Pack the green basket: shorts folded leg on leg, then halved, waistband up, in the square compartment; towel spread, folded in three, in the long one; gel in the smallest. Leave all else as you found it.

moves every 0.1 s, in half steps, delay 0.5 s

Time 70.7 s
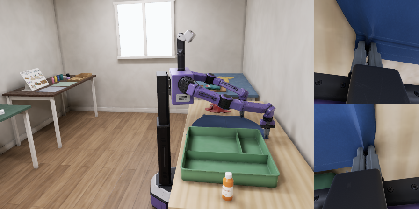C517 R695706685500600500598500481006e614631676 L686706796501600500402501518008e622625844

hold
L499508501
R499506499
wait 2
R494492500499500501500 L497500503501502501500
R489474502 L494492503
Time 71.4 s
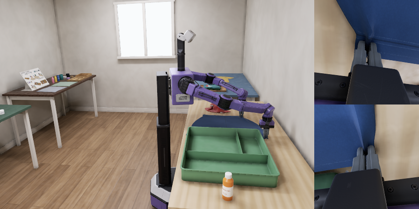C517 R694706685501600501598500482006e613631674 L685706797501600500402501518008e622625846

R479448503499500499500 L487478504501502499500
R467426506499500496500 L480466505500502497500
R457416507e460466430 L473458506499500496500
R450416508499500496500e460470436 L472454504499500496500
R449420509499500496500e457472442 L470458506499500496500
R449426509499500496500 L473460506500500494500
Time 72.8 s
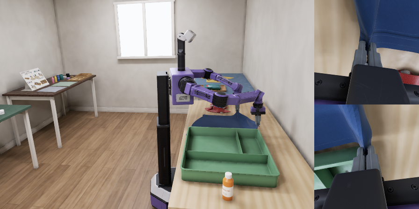C517 R679681688506600498598494482006e600621653 L676693798506600499402506519007e619615859

R439444510499500496500 L466470507500500494500
R437444512499500496500 L466470507500500494500
R434444511499500496500 L464472508499500496500
R433446513499500496500 L463472507499500496500
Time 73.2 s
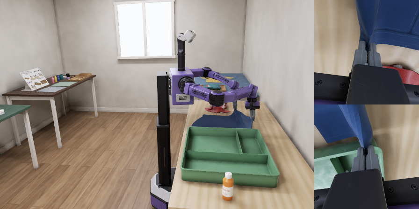C517 R669669690510600497598490482006e593616647 L670686800509600498402509519007e616613865

R430446513499500496500 L460472507499500496500
R427448513499500496500 L459472508499500496500
R424448512499500496500 L457472507499500496500
R420450514499500496500 L456474508499500496500e476490527
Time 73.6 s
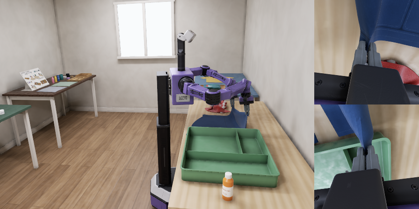C517 R660661691512599497597487482006e586613643 L665682801512599498403513518007e613610870

R416452515499500496500 L454474509500500494500e475494529
R414456516499500496500 L453478511500500494500
R424466515500500497500 L459482508
R437478512500500497500 L466488507500500497500
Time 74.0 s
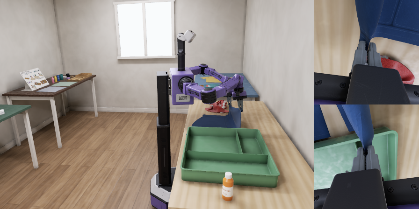C517 R647651693516599496597484482006e578609639 L658677802516599497403516518007e610607875

R463488507 L480494502
R483494502
L497500500
hold
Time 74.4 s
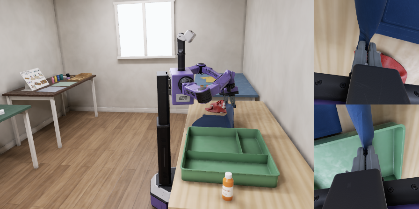C517 R633644696519598496596481482006e570607637 L651672803519598497404519518007e606605880

hold
hold
hold
hold
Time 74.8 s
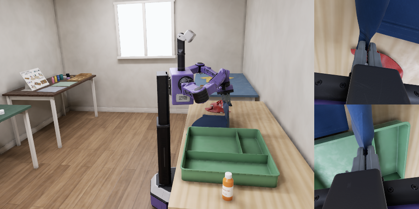C517 R627642697520598496596479482006e565606636 L647671804520598497404520518007e603604882

hold
hold
hold
hold
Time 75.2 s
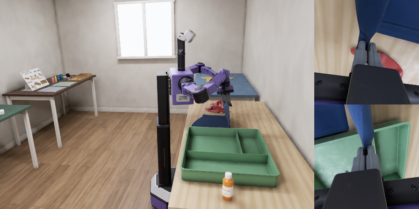C517 R627642697520598496596480482006e565606636 L647671804520598497404520518007e603604882

hold
hold
hold
hold
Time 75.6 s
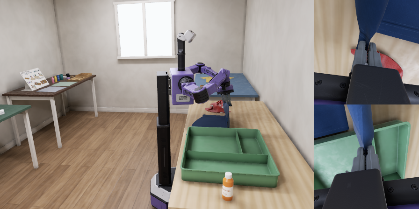C517 R627642697520598496596480482006e565606636 L647671804520598497404520518007e603604882

hold
hold
hold
hold
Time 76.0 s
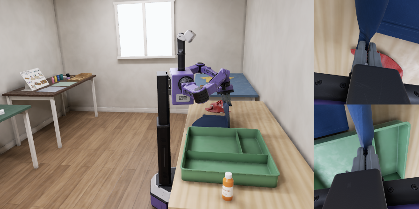C517 R627642697520598496596480482006e565606636 L647671804520598497404520518007e603604882

hold
hold
hold
hold
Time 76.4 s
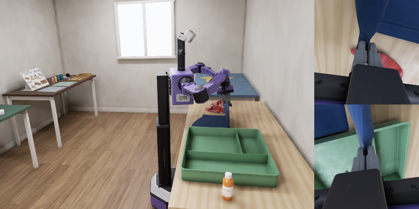C517 R627642697520598496596480482006e565606636 L647671804520598497404520518007e603604882

hold
hold
hold
hold
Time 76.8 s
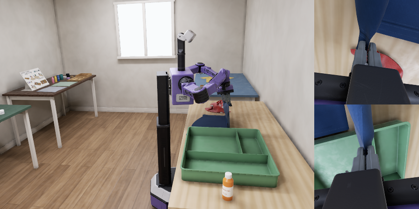C517 R627642697520598496596480482006e565606636 L647671804520598497404520518007e603604882

hold
L501500501
R503498500 L504500502 B499500500
R507498502 B498500499
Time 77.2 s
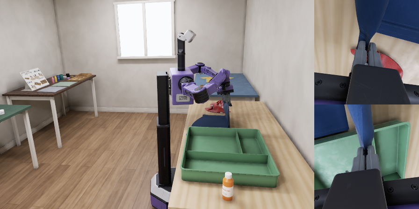C517 R627642697520598496596480482006e565606636 L647671804520598497404520518007e603604882

R508498500 L507500502 B496500498
R511500500 L508498500 B495500498
R513500502 L513498502 B494500497
R517500504 L514498503 B493500497
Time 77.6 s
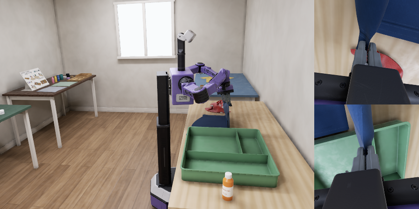C517 R627642697520598496596480482006e565606636 L647671804520598497404520518007e603604882

R520500504500498500500 L518500505 B492500496
R524498502 L520500506500498500500 B491500496
R525498504 L521500505 B490500495
R529498505500498500500e531504507 L524500508 B489500495
